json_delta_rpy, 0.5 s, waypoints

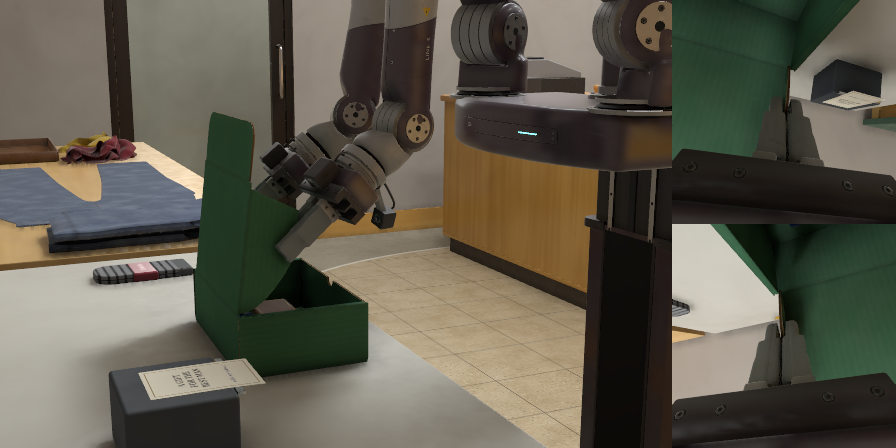R 527 -108 958, 76 -12 -64, 15 99 0, 6. L 528 111 959, 77 10 -64, -14 99 -2, 6. Base. Camera 856 1122 1204, -36 -91 -20, -93 37 -1

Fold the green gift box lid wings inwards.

{"right": {"position": {"x": -24.3, "y": 2.3, "z": -30.4}, "rotation": {"roll": 0.3, "pitch": -21.1, "yaw": -0.9}, "grip": 0.01}, "left": {"position": {"x": -24.1, "y": -3.1, "z": -30.3}, "rotation": {"roll": -0.6, "pitch": -21.0, "yaw": 1.1}, "grip": 0.00}}
